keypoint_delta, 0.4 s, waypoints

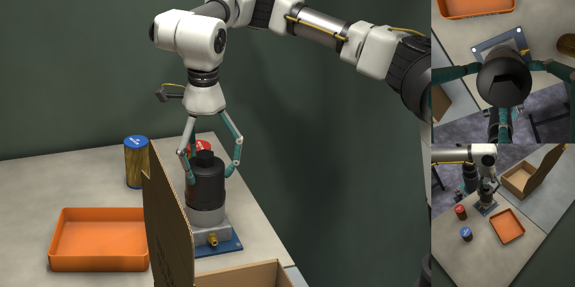R -21 757 1218, 1 100 0, 59 -1 81, 74, tips 0 -41 198, 38 22 199, -38 22 199. Base. Camera 1739, 0 49 87, 100 0 0

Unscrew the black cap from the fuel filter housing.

R500499502588499502414501495t500546486i441466475m559467475 B500500500
